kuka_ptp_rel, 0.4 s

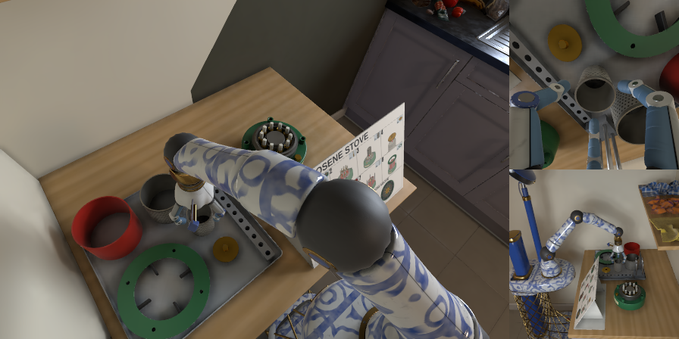R joints -29 42 -18 84 15 57 -20, 569 159 959, 0 1 -100, 89 46 0, 80, tips 0 -48 147, 42 24 147, -42 24 147. Torso joints 572. Base. Camera 264 264 1636, 39 -37 -84, -62 -78 5

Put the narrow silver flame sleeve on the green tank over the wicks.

PTP_REL {A1 0.23, A2 1.21, A3 0.48, A4 0.67, A5 0.31, A6 -1.90, A7 -0.21}
GRIP(65.2)
SET_thumb({thumb_x 0.0, thumb_y 6.1, thumb_z 0.0})
SET_index({index_x -5.7, index_y -3.4, index_z 0.0})
SET_middle({middle_x 4.8, middle_y -2.2, middle_z 0.0})
